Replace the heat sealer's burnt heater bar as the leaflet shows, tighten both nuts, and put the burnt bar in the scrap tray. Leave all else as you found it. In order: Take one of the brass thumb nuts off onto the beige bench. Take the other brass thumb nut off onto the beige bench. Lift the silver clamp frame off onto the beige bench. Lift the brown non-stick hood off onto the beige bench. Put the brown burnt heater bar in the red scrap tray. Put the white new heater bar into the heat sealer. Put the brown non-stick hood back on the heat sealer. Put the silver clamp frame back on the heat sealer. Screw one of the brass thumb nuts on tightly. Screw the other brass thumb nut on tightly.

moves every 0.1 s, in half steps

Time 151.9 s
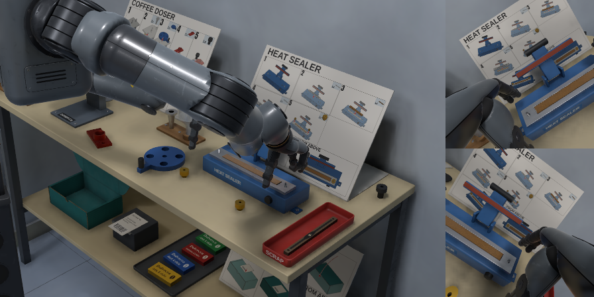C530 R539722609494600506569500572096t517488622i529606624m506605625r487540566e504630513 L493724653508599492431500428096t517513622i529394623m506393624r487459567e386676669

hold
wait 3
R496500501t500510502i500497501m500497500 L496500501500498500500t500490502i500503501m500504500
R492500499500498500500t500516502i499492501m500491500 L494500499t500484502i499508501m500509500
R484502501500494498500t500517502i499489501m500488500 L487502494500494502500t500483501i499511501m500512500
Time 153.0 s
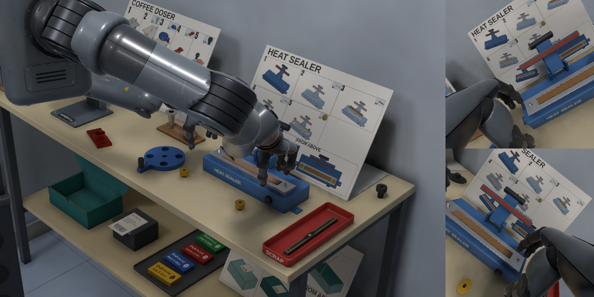C530 R532723610495600505562500578058t517513624i527586625m506587625r487540566e503630512 L487724651507600494439499421057t517487623i527413625m506413624r487459567e383678665

R454506502500482498500i499489500m500488500e497500492 L467506487503484504500i499511500m500512500
R452506502500482498500t500504500i500499500m500499500e497502496 L470508489503484504500i500499500m500499500
R453508500497482496500t500499500i500499500m500498500 L472510489501482504500t500490499i500501500m500502500r500500498
R458512501497482496500t500499500i500498500m500498500 L476514492501482504500t500499500i500504500m500503500r500501500
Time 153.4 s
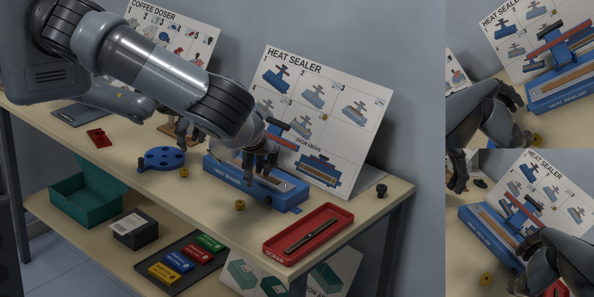C530 R522724610497600503551499586044t517519624i526579625m506580625r487540566e502630511 L480726648505600496450499414044t517480623i527419625m506420624r487459566e380679660

R462516502498482498500t501506499i499493500m500493499r500500499 L479518493503482504500t500497500r500500499
R468522501498480498500t500501500i500498500m500498500r500500501 L485522494503482504500t500504501i500501500m500501500r500500501e506506485
R478528500498480498500t500505499i500498499m500497499r500500501 L489526496503484504500i500501500m500501500
R486534502500482498500t500497500i500501500m500501500 L495530497501484504500
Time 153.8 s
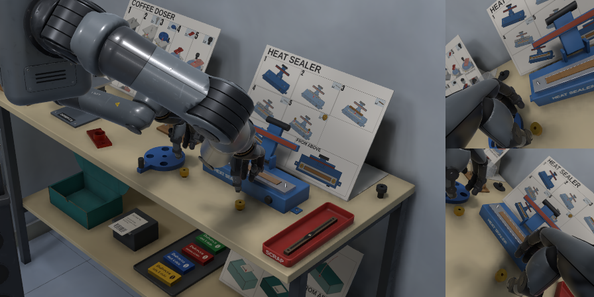C530 R515728610498600501540500592038t517521624i526575625m506575624r487540566e502632512 L476730647503600498460500408039t517480624i526424625m506424624r487460566e380680657

R494536501500486498500 L498530498501484504500t500501500
R496532499500488498500m500501500 L500528500503486504500
R498524498500490498500 L500522500503490504500
R498516500500494498500 L500514500500494502500
